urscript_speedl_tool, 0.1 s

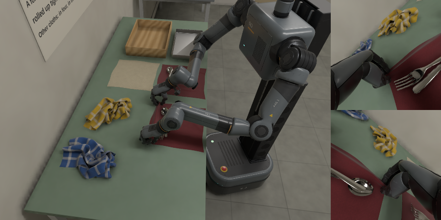R -28 947 933, 0 100 -1, -99 0 15, 11, tips 17 32 123, 25 61 125, 6 58 124, -13 40 67. L -62 946 681, -1 100 0, 99 1 -13, 11, tips 16 -33 123, 25 -61 124, 6 -60 124, -13 -40 67. Base. Camera 963, 1 73 68, 100 -1 0

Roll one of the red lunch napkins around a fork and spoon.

speedl(in_tool([0.001, -0.004, 0.001, 0.00, 0.00, 0.00]), a=5) # right
rq_move(245) # right
set_thumb([0.000, 0.013, -0.001]) # right
set_index([-0.001, -0.022, 0.000]) # right
set_middle([0.000, -0.018, 0.000]) # right
set_ring([0.000, 0.000, 0.000]) # right
speedl(in_tool([0.001, 0.013, 0.001, 0.00, 0.00, 0.00]), a=5) # left
rq_move(243) # left
set_thumb([0.000, -0.011, -0.001]) # left
set_index([-0.001, 0.012, 0.000]) # left
set_middle([0.000, 0.012, 0.000]) # left
set_ring([0.000, 0.000, 0.000]) # left
set_base([0.000, 0.000, 0.00])
